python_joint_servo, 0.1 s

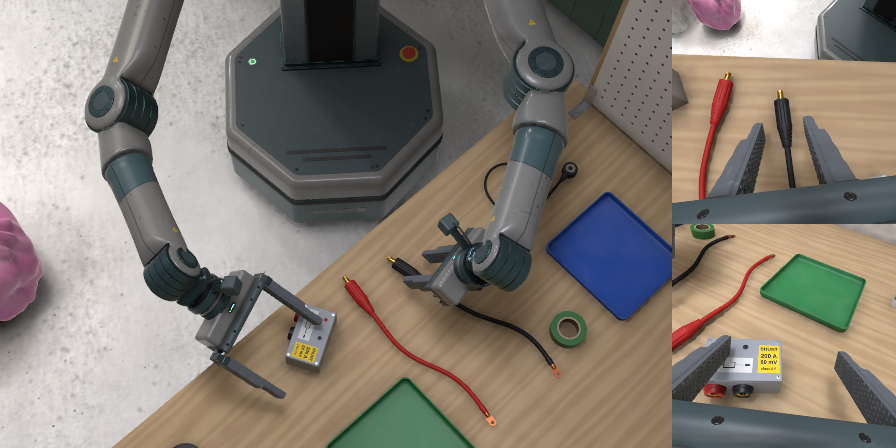R joints 73 23 -55 53 -84 61 -46, 886 -103 69, 38 70 -60, 88 -47 0, 128. L joints 88 15 -84 38 -66 100 -104, 740 121 53, -32 -39 -86, -78 63 0, 48. Torso joints 568. Camera 1385 -50 1739, -40 2 -92, 5 100 -1
right.servo_j([1.270, 0.400, -0.965, 0.918, -1.465, 1.059, -0.810])
right.gripper.move(0.128)
left.servo_j([1.541, 0.263, -1.472, 0.657, -1.153, 1.741, -1.809])
left.gripper.move(0.048)
torso.move(0.568)

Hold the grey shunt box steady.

right.servo_j([1.267, 0.408, -0.965, 0.933, -1.464, 1.061, -0.806])
left.servo_j([1.540, 0.265, -1.472, 0.662, -1.154, 1.737, -1.806])
